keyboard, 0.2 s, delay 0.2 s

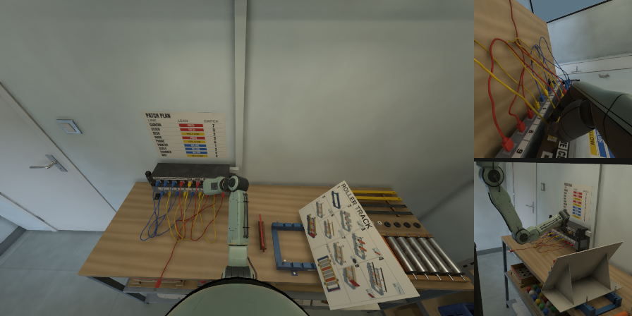R -132 735 581, -8 75 66, -99 -1 -10, 0, tips 20 45 149, 23 62 150, 8 52 87, -14 49 78. Base. Head 0 41. Camera 902, 0 66 75, 100 0 0

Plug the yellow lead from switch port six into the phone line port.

> d2 f1 w5
